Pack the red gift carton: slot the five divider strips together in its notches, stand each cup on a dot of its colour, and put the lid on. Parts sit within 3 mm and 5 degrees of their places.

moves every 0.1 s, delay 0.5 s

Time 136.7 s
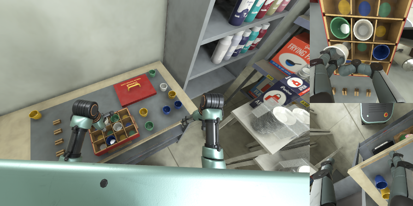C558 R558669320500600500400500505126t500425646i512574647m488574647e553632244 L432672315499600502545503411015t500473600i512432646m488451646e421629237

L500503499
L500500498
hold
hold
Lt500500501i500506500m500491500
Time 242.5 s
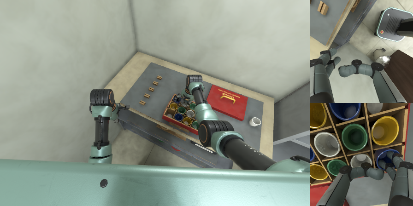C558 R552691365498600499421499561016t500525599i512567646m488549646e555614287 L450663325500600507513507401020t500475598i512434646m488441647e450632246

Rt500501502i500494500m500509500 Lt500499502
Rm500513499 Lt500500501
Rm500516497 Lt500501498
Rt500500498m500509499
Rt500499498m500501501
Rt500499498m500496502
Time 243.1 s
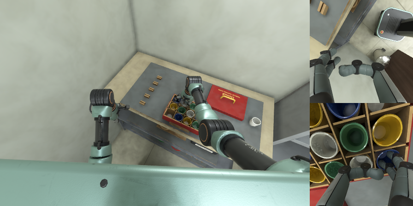C558 R552693365498600500421499561016t500526599i512567646m488549646e555614288 L450663325500600507513507401019t500474600i512434646m488441647e450632246

hold
hold
Lt500500501
Rt500500501
Lt500499501
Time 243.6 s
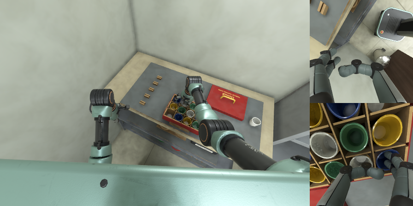C558 R552693365498600500421499561020t500526599i512562646m488564645e555614288 L450663325500600507513507401020t500474598i512434646m488441647e450632246

Rt500501502 Lt500499502
hold
R500497499t500501502
R500489499 Lt500501498
R501478498t500499498
R511470494
R523468489
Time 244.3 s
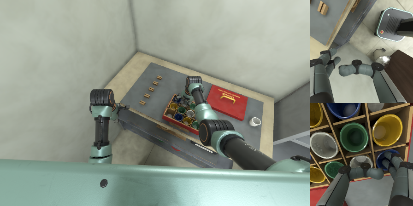C558 R552693365498600500421499561018t500526600i512562646m488560647e555614288 L450663325500600507513507401019t500474600i512434646m488441647e450632246

R539476482500505500500
R552485477500510500500
R559492474499515500500
R559496474499518500500t500500501 Lt500499501
R558499475499520499500t500501501
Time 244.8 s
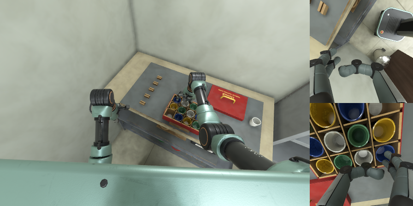C558 R556683364498600500421499561018t500526599i512562646m488560647e556616285 L451663325500600507513507401020t500474599i512434646m488441647e450632246

R557499475500520499500t500501501 Lt500499502
R557499475500520500500t500501501 Lt500499502
R556499475500520500500t500501502 Lt500500501
R558499474500520500500t500500501 Lt500501498
R557499474500520500500t500499498
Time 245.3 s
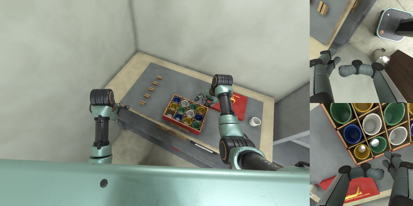C558 R583677352498600500438499578018t500526599i512562646m488560647e573622274 L450663325500600507513507401019t500474599i512434646m488441647e450632246

R557499475499520499500 Lt500501498
R558499475499520499500
R556499475500519500500
R555500475500520500500
R553501476500520499500 Lt500500501
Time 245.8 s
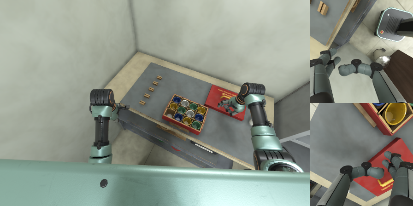C558 R614677338499600500471499596017t500527601i512562646m488560647e598618261 L450663325500600507513507401019t500474600i512434646m488441647e450632246

R547503478500519499500t500500501
R538505482500516499500 Lt500499501
R526507488500513499500t500501501 Lt500499501
R514508493500507499500t500501502 Lt500499502
R503507497 Lt500500501
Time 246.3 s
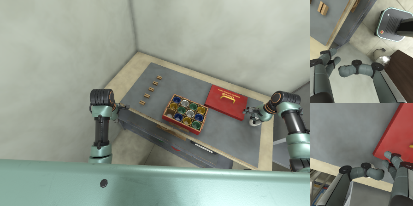C558 R642678327499600500504500600018t500526598i512562646m488560647e615607253 L450663325500600507513507401020t500474598i512434646m488441647e450632246

R499504499 Lt500501498
Rt500499498
hold
hold
hold
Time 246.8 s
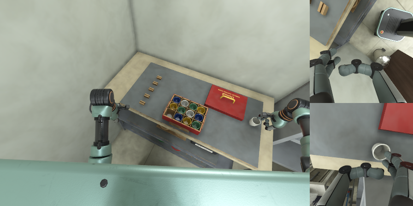C558 R661682319499600500530501595017t500526600i512562646m488560647e619603254 L450663325500600507513507401019t500473601i512434646m488441647e449632247

hold
R498498499 Lt500500501
hold
R498498499t500501501 Lt500499501
Lt500499502
Rt500501502
Rt500501502
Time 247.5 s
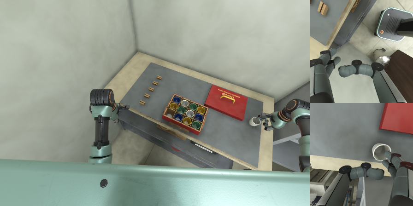C558 R661683319500600500530500595018t500526599i512562646m488560647e619603254 L450663325500600507513507401020t500474598i512434646m488441647e450632247

R499503499t500500501 Lt500501498
R498509500501501500500t500499498
R498515500
R499519500t500499498
R499517499
R498513499
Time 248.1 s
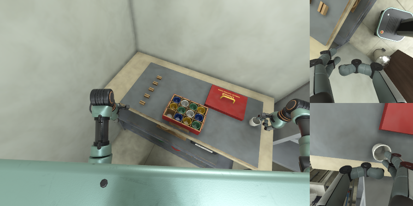C558 R660683319500600500530500595017t500527601i512562646m488560647e619603254 L450663325500600507513507401019t500473601i512434646m488441647e450632247

R498508499
R498502499t500500501 Lt500499501
hold
R500498498t500501501 Lt500499502
Rt500501501 Lt500499502
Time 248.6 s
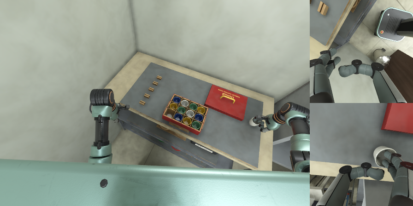C558 R660691319500600500531500595018t500526598i512562646m488560647e615605259 L450663325500600507513507401020t500474599i512434646m488441647e450632246

Rt500501502i500504501m500491500 Lt500500501
Rt500500501 Lt500501498
Rt500499498i500504500m500492500
Ri500504499m500496500 Lt500501498
hold
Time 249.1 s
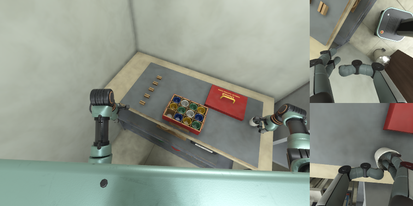C558 R660693319500600500531500595018t500526599i512562646m488560647e615606260 L450663325500600507513507401019t500474600i512434646m488441647e450632247

Ri500504500m500498500
Ri500505500m500497500
Rm500496500 Lt500500501
Rt500500501i500506498m500494500
Ri500506497m500493500 Lt500499501
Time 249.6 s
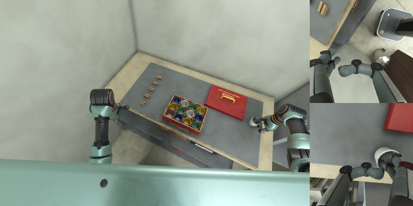C558 R660693319500600500531500595016t500526599i512566647m488551647e615606260 L450663325500600507513507401020t500474599i512434646m488441647e450632246

Rt500501501i500507496m500491500 Lt500499501
Rt500501501m500491500 Lt500499502
Lt500500501
R499494499 Lt500501498
R499485499
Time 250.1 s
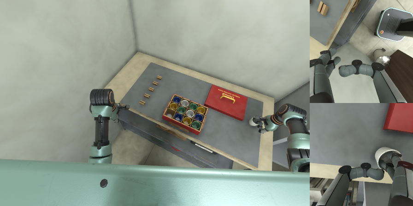C558 R660693319500600500531500595017t500526598i512568648m488551646e615606260 L450663325500600507513507401020t500474599i512434646m488441647e450632246

R499478499
R499474499
R499472499
R498472499
R498474499 Lt500500501
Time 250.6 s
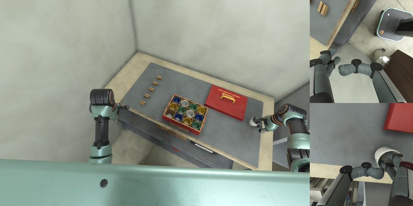C558 R660693319500600500531500595015t500526600i512568647m488549646e615606259 L450663325500600507513507401019t500474600i512434646m488441647e450632246

R499477499
R499483499 Lt500499501
Lt500499502
hold
hold
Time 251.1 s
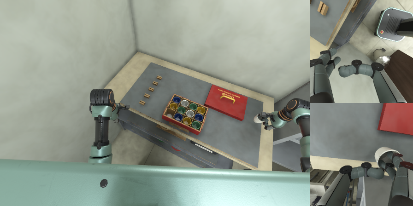C558 R660682319500600500531500595015t500527600i512568646m488549646e620602253 L450663325500600507513507401020t500474598i512434646m488441647e450632247

Lt500501498
Lt500501497 B503501501
B514505505
B529509510
B542513514
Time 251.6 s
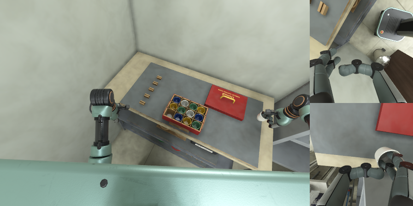C558 R660674319500600500531500595015t500527600i512568646m488549646e623600250 L450663325500600507513507401019t500474601i512434646m488441647e449632247

R497500507 Lt500500501 B550516517
B552517518
B549516517
Lt500499501 B540513514
Lt500499502 B529509510
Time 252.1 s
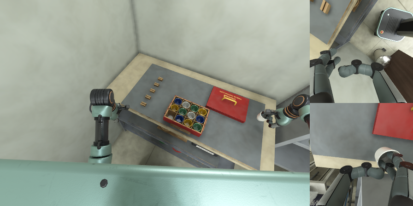C558 R659674321500600501531499595015t500527600i512568646m488549646e621600254 L450662327500600508513508401020t500474598i512434646m488441647e448632251

Lt500499502 B513504505
Lt500500501
Lt500501498
hold
Lt500501498
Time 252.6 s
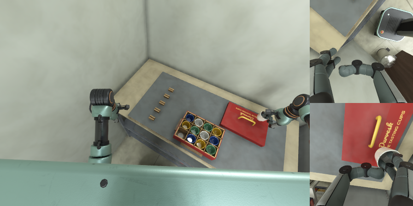C559 R660674318500600500531500595015t500527600i512568646m488549646e623599247 L450663324500600506513506401019t500474599i512434646m488441647e450632243

hold
hold
hold
Lt500500501
hold
